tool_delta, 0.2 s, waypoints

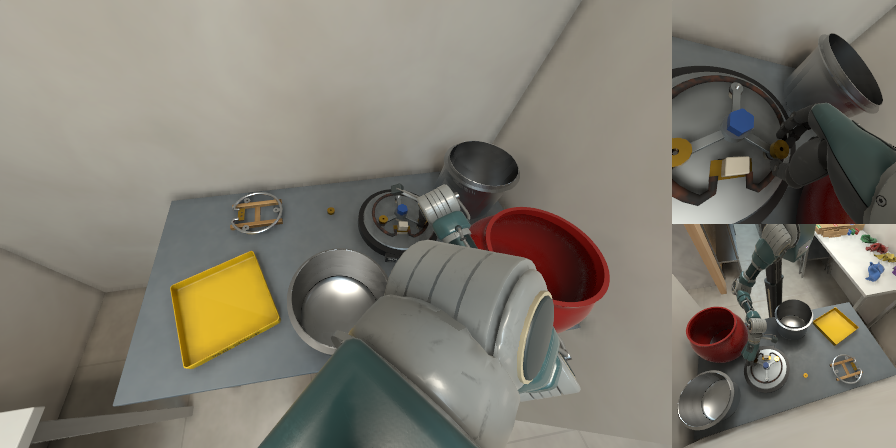R 267 630 439, 0 100 -1, 53 0 85, 27, tips 15 27 124, 24 72 126, 5 65 124, -10 41 59, -21 40 53. Base. Head -48 56. Camera 733, 0 83 56, 100 0 0

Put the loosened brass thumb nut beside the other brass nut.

R502500500500499557502t500498501i500494500m502504502r500499508l500499507 B500500500 E500500
